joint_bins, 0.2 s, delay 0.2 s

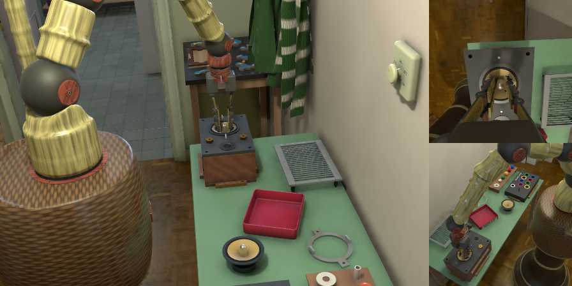R joints -41 36 33 78 0 33 -40, 496 412 142, 0 0 -100, 99 -15 0, 26. Torso joints 371. Base. Camera 187 -1089 956, 15 85 -50, 97 -22 -7

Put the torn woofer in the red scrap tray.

128 128 128 128 128 128 128 0 128 128 128 128
